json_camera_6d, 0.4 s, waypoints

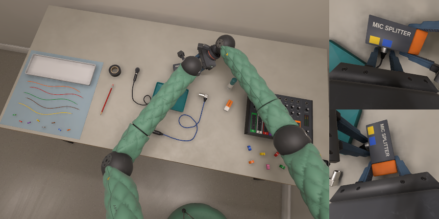R 151 -221 1166, -60 36 71, -20 -93 30, 57. L 104 -169 1144, -4 5 100, 98 -20 5, 32. Camera 1843, 0 -31 -95
{"right": {"position": [0.151, -0.221, 1.166], "rotation": [-0.773, -0.037, -0.634, -0.201, -0.932, 0.301], "gripper": 0.057}, "left": {"position": [0.104, -0.169, 1.144], "rotation": [-0.205, -0.978, 0.045, 0.978, -0.203, 0.048], "gripper": 0.032}}

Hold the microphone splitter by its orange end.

{"right": {"position": [0.151, -0.221, 1.166], "rotation": [-0.773, -0.038, -0.633, -0.202, -0.932, 0.302], "gripper": 0.082}, "left": {"position": [0.105, -0.156, 1.106], "rotation": [-0.181, -0.982, 0.047, 0.983, -0.179, 0.038], "gripper": 0.046}}
